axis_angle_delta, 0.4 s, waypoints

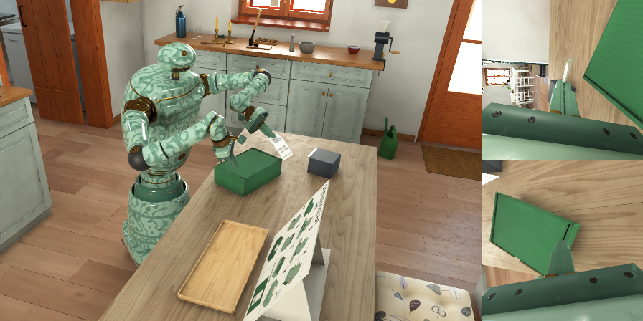R 588 -227 137, 21 39 -90, 38 -88 -29, 0. L 627 17 176, 86 -9 -50, -50 5 -86, 0. Base. Camera 1263 -1427 893, -42 78 -47, 87 49 4

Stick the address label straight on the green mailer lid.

right position: 0.1 0.0 0.0; rotation: 0.53 -0.81 0.24 0.1
left position: -5.0 -7.4 0.0; rotation: 0.05 0.16 -0.99 0.3; gripper: 0.0
base: 0.0 0.0 0.0
